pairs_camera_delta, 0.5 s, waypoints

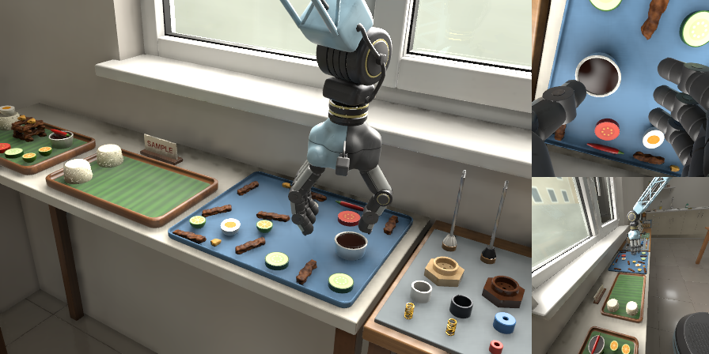R 120 67 899, -3 89 45, -98 -12 18, 71, tips 0 -48 176, 30 45 178, 0 46 178, -30 45 178. Camera 1336, 2 -89 -45

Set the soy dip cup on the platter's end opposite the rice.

position x=+25 y=+14 z=-5 rotation rx=-0.1 ry=-0.6 rz=-1.0 grip=-1 thumb thumb_x=+0 thumb_y=+0 thumb_z=+0 index index_x=+0 index_y=+0 index_z=+0 middle middle_x=+0 middle_y=+0 middle_z=+0 ring ring_x=+0 ring_y=+0 ring_z=+0
